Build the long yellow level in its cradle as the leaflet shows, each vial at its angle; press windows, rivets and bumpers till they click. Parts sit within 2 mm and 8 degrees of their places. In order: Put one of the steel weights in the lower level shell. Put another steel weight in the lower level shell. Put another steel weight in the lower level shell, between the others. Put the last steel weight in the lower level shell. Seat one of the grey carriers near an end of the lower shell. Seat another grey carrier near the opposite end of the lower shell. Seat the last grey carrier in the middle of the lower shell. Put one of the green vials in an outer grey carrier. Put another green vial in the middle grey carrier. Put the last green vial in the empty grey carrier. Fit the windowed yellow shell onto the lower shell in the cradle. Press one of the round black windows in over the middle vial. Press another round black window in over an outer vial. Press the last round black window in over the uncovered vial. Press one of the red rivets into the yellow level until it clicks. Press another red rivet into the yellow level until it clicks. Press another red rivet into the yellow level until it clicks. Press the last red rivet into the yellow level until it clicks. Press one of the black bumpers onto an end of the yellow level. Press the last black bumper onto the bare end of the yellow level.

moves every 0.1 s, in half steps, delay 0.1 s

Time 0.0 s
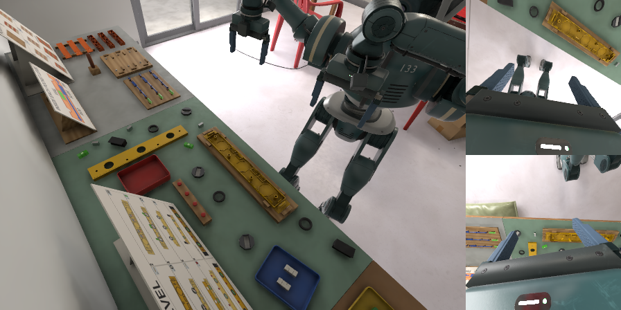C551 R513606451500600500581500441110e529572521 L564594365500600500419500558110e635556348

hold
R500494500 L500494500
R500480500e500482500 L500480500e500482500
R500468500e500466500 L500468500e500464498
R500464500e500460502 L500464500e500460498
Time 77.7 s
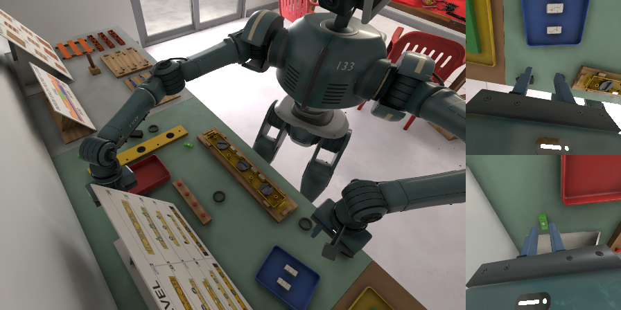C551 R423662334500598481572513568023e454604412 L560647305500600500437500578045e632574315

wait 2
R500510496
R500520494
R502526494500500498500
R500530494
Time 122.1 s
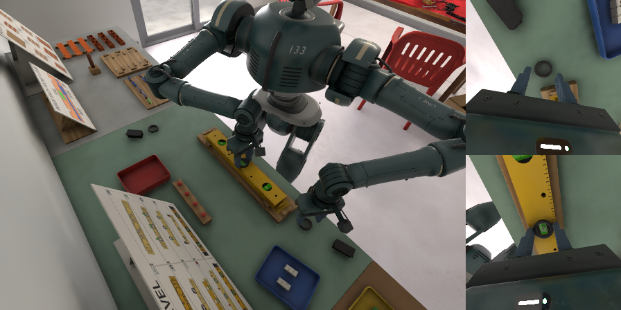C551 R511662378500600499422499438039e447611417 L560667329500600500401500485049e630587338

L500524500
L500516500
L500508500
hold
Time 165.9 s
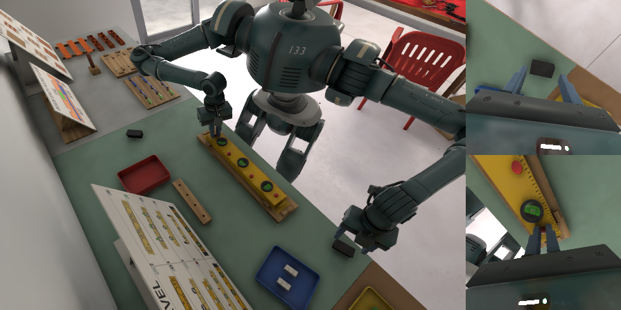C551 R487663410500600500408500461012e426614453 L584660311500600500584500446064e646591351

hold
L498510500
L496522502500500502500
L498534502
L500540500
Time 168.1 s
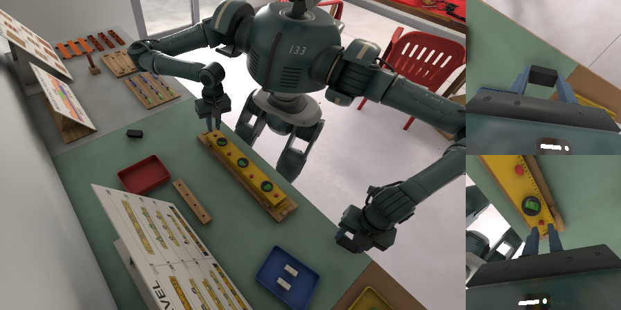C551 R481653410500600499407500464020e423608459 L583659312499600499578500438051e646591351

R389498510502520500539 L458476530500558498500
R381506510502520502500 L454486536500562500500
R381508510500520502500 L454492538500564500500
R383508510500520500500 L452494536500562500500e473480479
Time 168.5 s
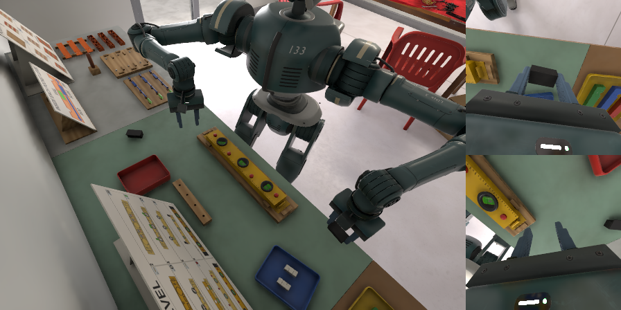C551 R457652413500600500403500478056e421604480 L574654319500600500543500410051e641589347

R379510510500522500500 L450496537502562500500e469480474
R381512510500520500500 L450498535502562500500
R381514510500520502500 L452502538500562500500
R389516510500520502500e503490518 L452502538500562500500
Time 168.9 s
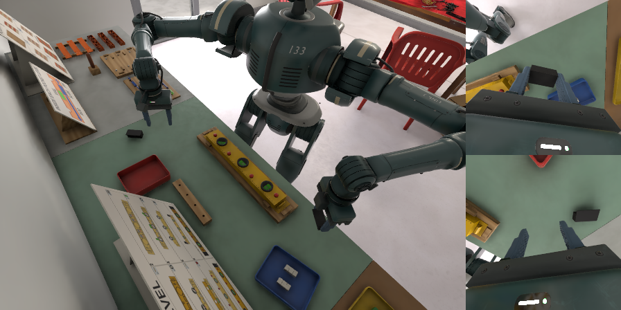C551 R430655416501600500400501493063e423601491 L562653327500600500496500400051e633585341

R401518509500518502500 L452502536500562500500
R428520504500512502500 L452502536502562502500
R458522502500506500500 L454504536502560502500e451486477
R482514501 L456506534500558500500e451484477
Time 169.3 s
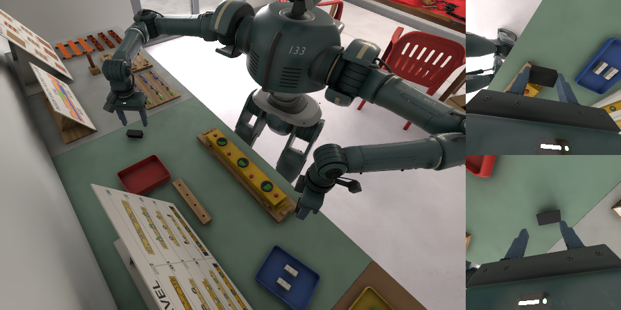C551 R411659418500600500400500505063e423601491 L552654335500600501450500414051e623583335

L460508530500552500500e453490482
L471512525500538502500
L481512515500522502500
L492508506
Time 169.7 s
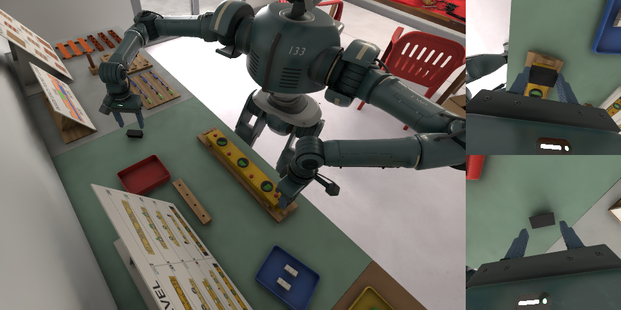C551 R410660418500600500400500505063e423602491 L544656341500600500423500436051e615582332

hold
hold
hold
hold
hold
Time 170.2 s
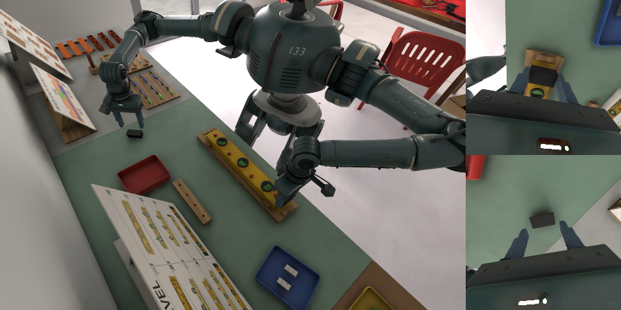C551 R410660418500600500400500505063e423602491 L543657341500600500422500437051e615582332

hold
L500506500498500498500
L500512500498500496500
L498514500
L498516500
L500516502
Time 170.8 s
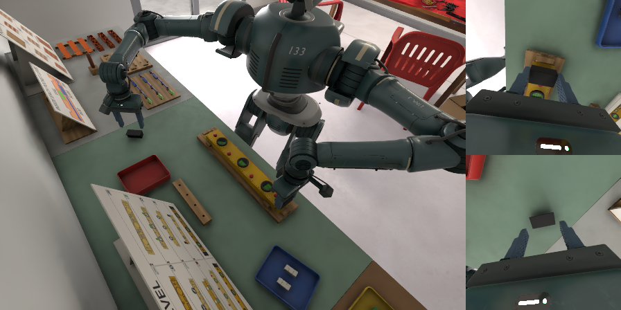C551 R410660418500600500400500505063e423602491 L543659341501600500422501437051e613583331

L500514502
L500512500
L500512500
L500514500
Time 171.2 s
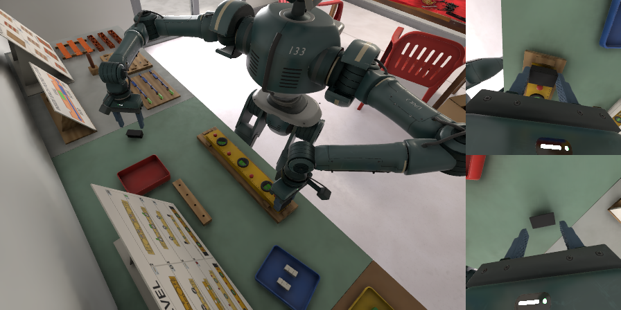C551 R410660418500600500400500505063e423601491 L543662341501600499422501437051e612584331

L500516500
L500518500
L500516500
R498500500 L500514500
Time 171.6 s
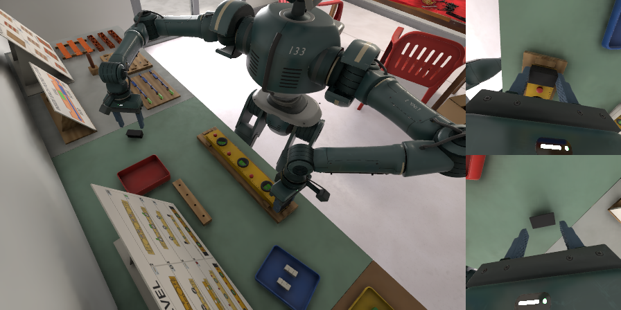C551 R410660418500600500400500505063e423602491 L543664341501600500422501437052e612585331

L500516500
hold
hold
L500510500
R500500498 L500502500
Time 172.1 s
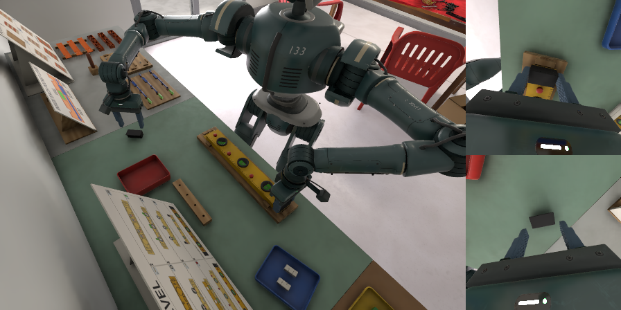C551 R410660418500600500400500505063e423602491 L543664341501600500422501437053e612585331

L500500502
hold
hold
hold
R500510500500502502500
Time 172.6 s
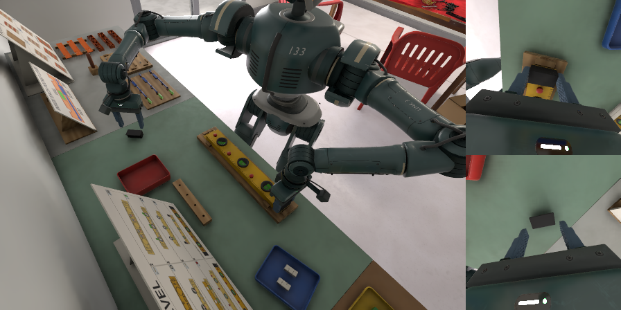C551 R410660418500600500400500505063e423602491 L543664341501600500422501437053e613585331

R500522500
R500534500
R500540502
R500532502
